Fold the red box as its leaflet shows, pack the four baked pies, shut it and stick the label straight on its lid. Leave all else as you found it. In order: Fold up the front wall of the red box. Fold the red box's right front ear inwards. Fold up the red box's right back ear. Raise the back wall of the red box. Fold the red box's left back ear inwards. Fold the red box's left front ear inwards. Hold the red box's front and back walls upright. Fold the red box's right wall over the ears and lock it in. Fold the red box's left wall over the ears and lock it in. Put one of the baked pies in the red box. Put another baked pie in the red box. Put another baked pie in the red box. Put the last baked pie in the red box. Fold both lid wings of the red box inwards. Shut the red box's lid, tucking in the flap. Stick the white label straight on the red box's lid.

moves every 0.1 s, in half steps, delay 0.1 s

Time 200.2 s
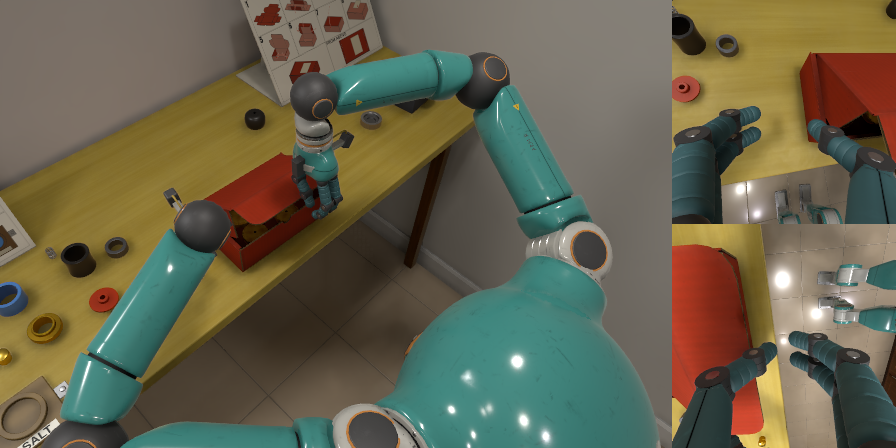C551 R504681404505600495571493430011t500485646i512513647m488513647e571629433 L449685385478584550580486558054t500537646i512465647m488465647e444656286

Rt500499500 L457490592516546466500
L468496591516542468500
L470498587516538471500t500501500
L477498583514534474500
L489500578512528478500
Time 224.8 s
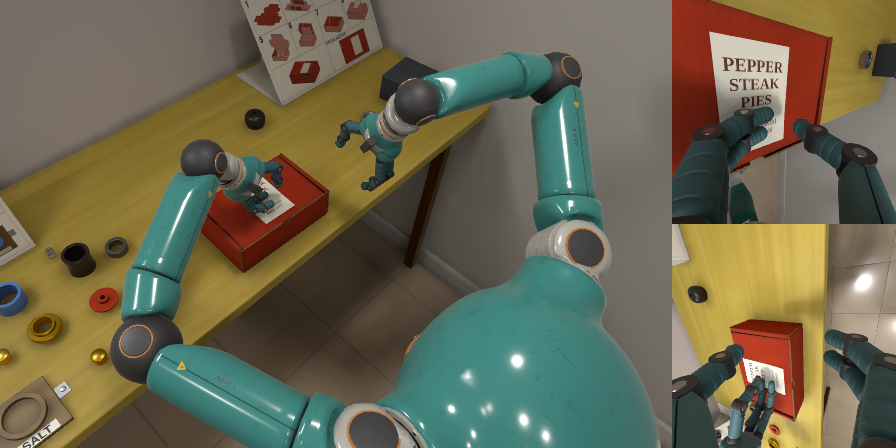C551 R524678432469590530563544436079t500451645i512547646m488548647e608635446 L481694423539579548555438556020t500517645i512482647m488478648e449667324

R513496510498500496500 L508518491
L500524500
L499522501
L500514500
L501506501m500498501
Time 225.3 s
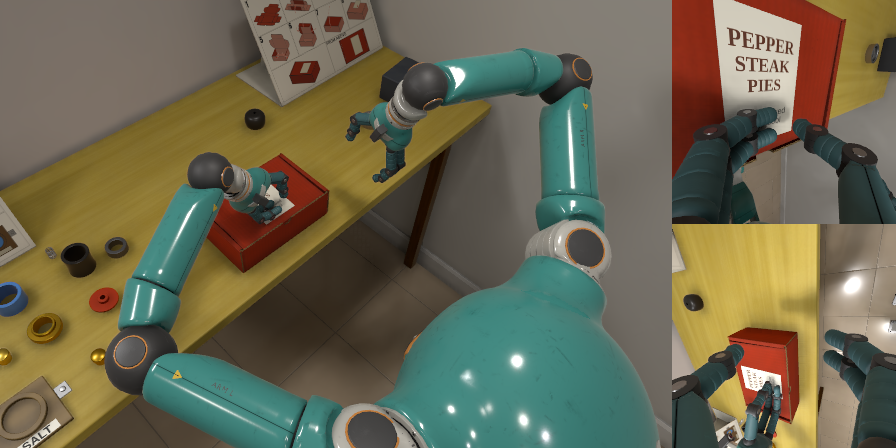C551 R528677435471591528565540436079t500451645i512547646m488548647e613635446 L483698421539579548555438556014t500517645i512486646m488486645e448669321

L501492501i500498501
L497476506i500497501m500496502
L475476526i500499500m500498501
L452488548
L441498559m500501500
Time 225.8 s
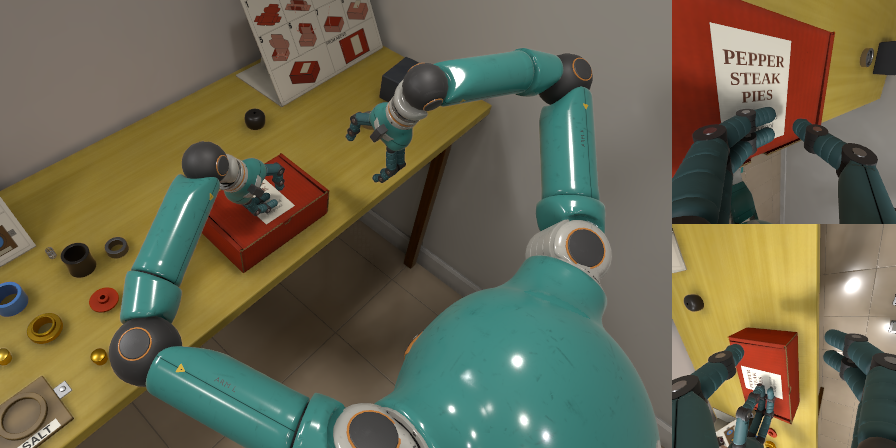C551 R528677435471591529565541436079t500451645i512547646m488548647e613635446 L480695424539579548555439556016t500517645i512484647m488483647e449667323

L442500558
L464508535
L489516512
L499522501
L499522499
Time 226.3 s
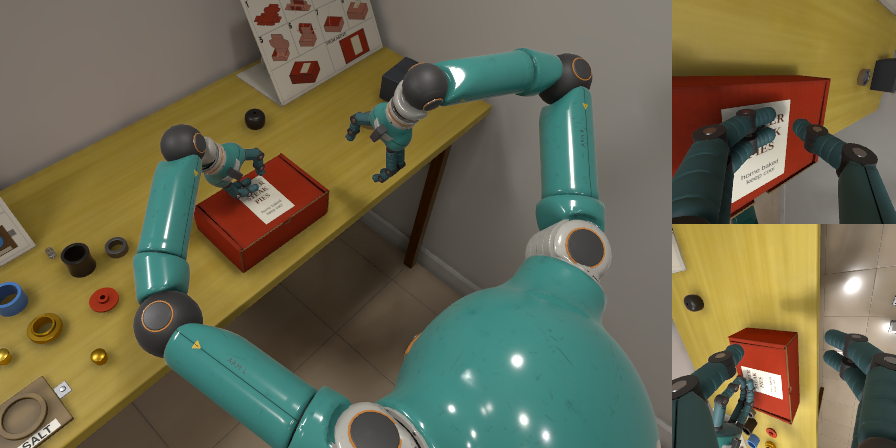C551 R528677435471591529565541436079t500451645i512547646m488548647e613635446 L470697434540579548555438556015t500517645i512484646m488484647e454668334

L500514500m500499500
Li500498501m500496501
L501510501
Li500496502m500494501
hold
Li500495502m500493502
L500506500m500493502
L500488500i500494502m500492502
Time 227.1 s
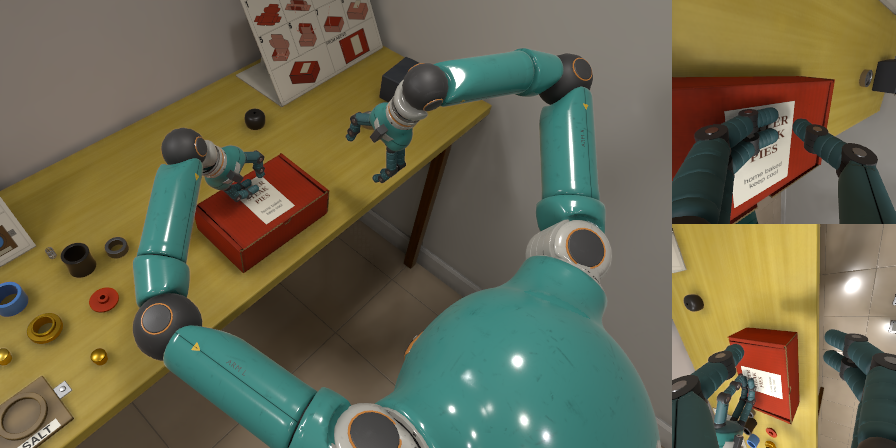C551 R528677435471591529565541436079t500451645i512547646m488548647e613635446 L470698434539579548555438556013t500517645i512486646m488487645e454668333

L497464494499500499500m500492502
L484446471497500503500i500498500m500496501
L466442440492500509500t500504500i500497499m500497500
L454450423483500515500t500513500i500489499m500491499
L450462419476500522500t500516500i500486499m500487499
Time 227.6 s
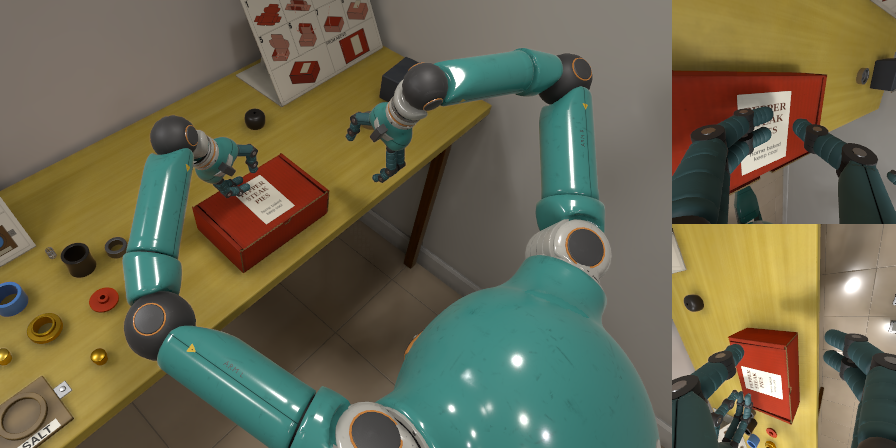C551 R528677435471591529565541436079t500451645i512547646m488548647e613635446 L466688427537581545557442558020t500518645i512481647m488480647e452662330

L449468421474500525500i500488500e494448466
L449470421474500525500
L449470418474500525500
L453474425475500523500
L469482454486500514500
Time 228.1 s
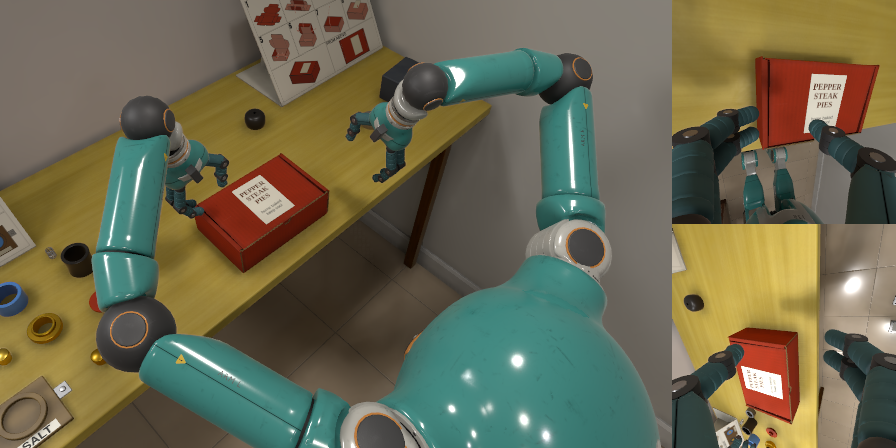C551 R528677435471591529565541436079t500451645i512547646m488548647e613635446 L452679404517595525567470568049t500534646i512468647m488467646e450650320

L490494485494500506500
hold
hold
hold
hold
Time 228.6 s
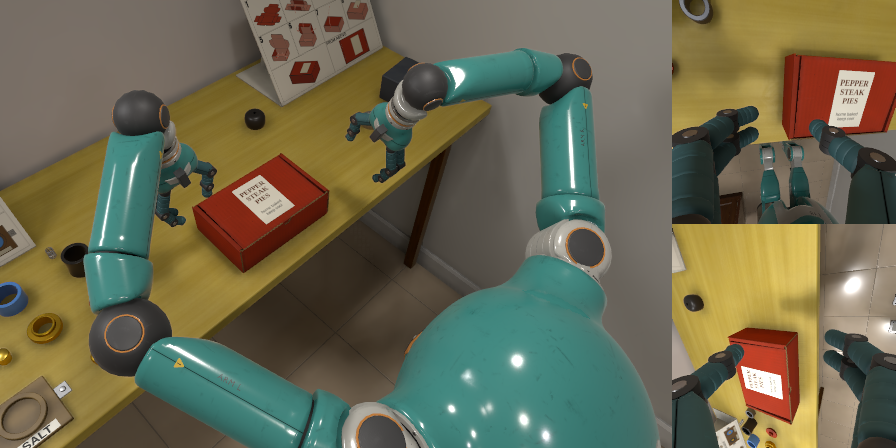C551 R528677435471591529565540436079t500451645i512547646m488548647e613635446 L448677398510598518568480570049t500534645i512467647m488467646e450647318

hold
hold
hold
hold
hold
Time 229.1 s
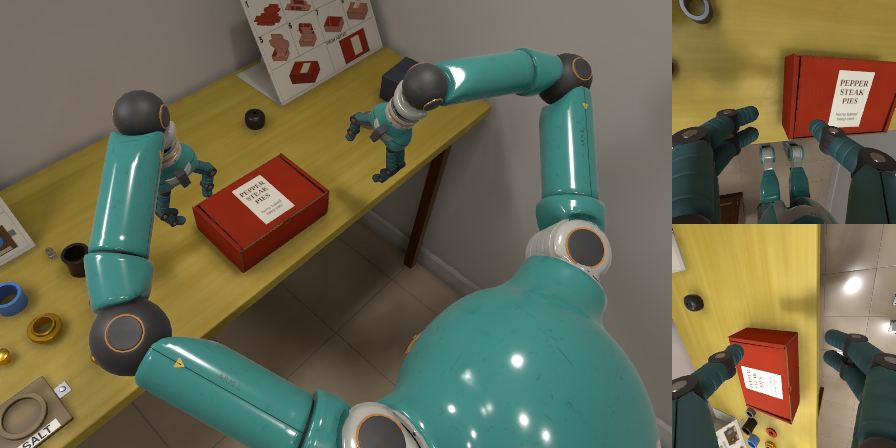C551 R528677435471591529565541436079t500451645i512547646m488548647e613635446 L448677398510598518568480570049t500534645i512467647m488467646e450647318

hold
hold
hold
hold
hold
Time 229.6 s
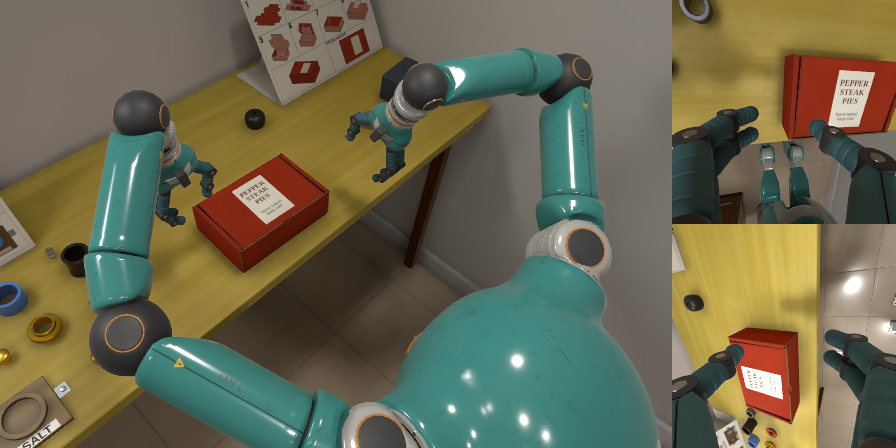C551 R528677435471591529565541436079t500451645i512547646m488548647e613635446 L448677398510598518568480570049t500534645i512467647m488467646e450647318

done
